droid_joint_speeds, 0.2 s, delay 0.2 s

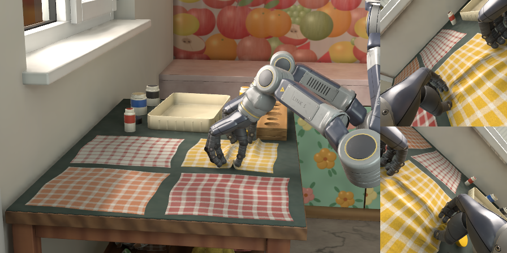R joints -72 32 61 106 -29 -81 -4, 483 -56 795, 2 0 -100, 100 5 2, 26, tips 15 11 124, 21 55 125, 4 50 126, -13 47 122, -28 50 109. L joints 49 48 -81 107 29 -77 35, 496 135 795, 1 0 -100, -98 21 -1, 25, tips 15 -18 124, 21 -55 124, 4 -62 125, -12 -56 121, -27 -58 109. Torso joints 479. Base. Camera 400 1603 1278, 12 -96 -26, -99 -13 0

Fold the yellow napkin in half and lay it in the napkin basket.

[0.01, 0.00, 0.00, -0.01, 0.00, 0.00, 0.00, 0.98, 0.000, 0.000, 0.000, 0.000, -0.006, 0.001, -0.004, -0.006, 0.000, 0.000, -0.003, 0.005, 0.000, 0.000, 0.000, 0.00, 0.00, 0.00, -0.01, 0.00, 0.00, 0.00, 0.99, 0.001, -0.008, -0.001, 0.001, 0.009, 0.001, 0.000, 0.008, 0.001, 0.000, 0.012, 0.000, 0.000, 0.008, 0.002, 0.000, 0.000, 0.000, 0.00]
